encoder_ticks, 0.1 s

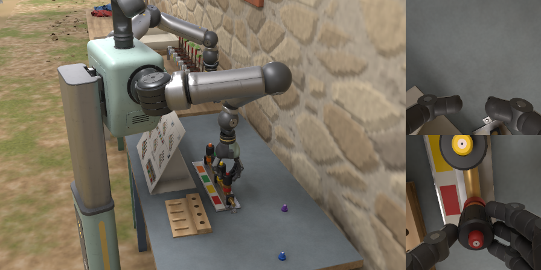R joints 101 29 -127 127 -59 -10 -163, 372 -145 115, 0 -1 -100, 97 -25 0, 33, tips 0 -24 145, 23 21 146, 0 27 147, -23 21 146. L joints 111 47 -128 93 -67 13 -97, 559 345 199, 1 0 -100, 63 -77 1, 20, tips 0 20 129, 23 -102 129, 0 -18 130, -23 -102 129. Torso joints 856. Base. Camera -346 -1374 1006, 40 80 -45, 89 -45 0
3202,2375,605,3493,1373,1937,188,33,0,-24,145,23,21,146,0,27,147,-23,21,146,3316,2582,596,3105,1285,2196,947,20,0,20,129,23,-102,129,0,-18,130,-23,-102,129,856,0,0,2048

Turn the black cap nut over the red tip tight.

3189,2381,624,3491,1355,1935,368,16,0,-7,138,23,13,144,0,15,144,-23,14,144,3315,2582,596,3104,1285,2197,947,20,0,20,129,23,-103,129,0,-18,130,-23,-102,129,856,0,0,2048
